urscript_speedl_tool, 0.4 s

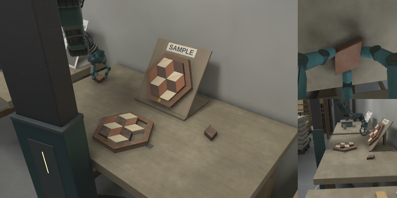R -306 724 1484, 0 100 0, -99 0 -10, 47, tips 0 -32 152, 29 17 152, -26 15 152. Base. Camera 747, -2 51 86, 100 4 0

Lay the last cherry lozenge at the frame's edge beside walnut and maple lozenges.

speedl(in_tool([0.011, -0.002, -0.062, 0.00, 0.00, 0.01]), a=5)
rq_move(201)
set_thumb([0.000, 0.004, -0.001])
set_index([-0.004, -0.003, -0.003])
set_middle([0.001, 0.000, 0.000])
set_base([0.000, 0.000, 0.000])
